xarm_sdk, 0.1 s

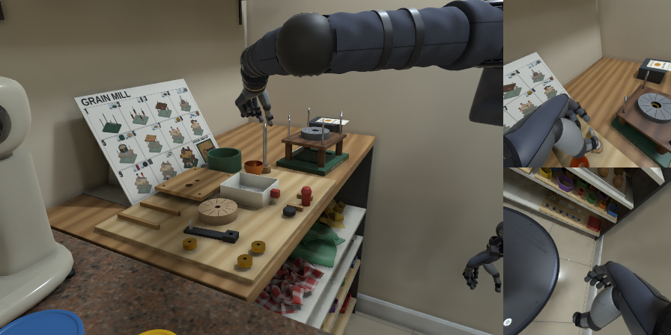R 96 -290 488, -37 0 -93, 93 0 -37, 60, tips 15 9 125, 21 84 126, 4 85 125, -12 85 122, -28 87 109. L 590 268 1074, -7 -40 -91, -99 17 0, 18, tips 15 -24 125, 15 -70 126, 6 -43 74, -10 -40 66, -21 -39 60. Camera -155 956 1308, 71 -61 -35, -65 -76 -1
right.set_servo_cartesian([95.6, -290.2, 487.7, -158.2, -0.1, 89.9])
right.set_gripper_position(534)
right.move_thumb(15.0, 9.2, 124.5)
right.move_index(21.0, 84.4, 125.7)
right.move_middle(4.1, 84.7, 125.4)
right.move_ring(-12.4, 84.9, 121.7)
right.move_little(-27.5, 86.7, 109.4)
left.set_servo_cartesian([589.7, 268.1, 1073.6, -179.8, -23.8, -100.0])
left.set_gripper_position(159)
left.move_thumb(15.2, -23.6, 124.6)
left.move_index(15.2, -69.5, 125.6)
left.move_middle(6.4, -43.5, 74.0)
left.move_ring(-9.9, -40.2, 65.9)
left.move_little(-21.0, -39.3, 59.6)

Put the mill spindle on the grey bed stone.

right.set_servo_cartesian([95.9, -290.3, 487.6, -158.2, -0.1, 89.9])
right.set_gripper_position(532)
right.move_thumb(15.2, 9.0, 124.5)
right.move_index(21.0, 83.7, 125.6)
right.move_middle(4.0, 84.2, 125.4)
right.move_ring(-12.5, 85.4, 121.7)
right.move_little(-27.5, 86.5, 109.4)
left.set_servo_cartesian([593.5, 267.8, 1051.3, -180.0, -24.2, -99.9])
left.set_gripper_position(166)
left.move_thumb(15.3, -22.9, 124.7)
left.move_index(15.0, -70.0, 125.6)
left.move_middle(6.3, -43.5, 74.1)
left.move_ring(-10.0, -40.4, 65.1)
left.move_little(-21.4, -39.5, 58.9)
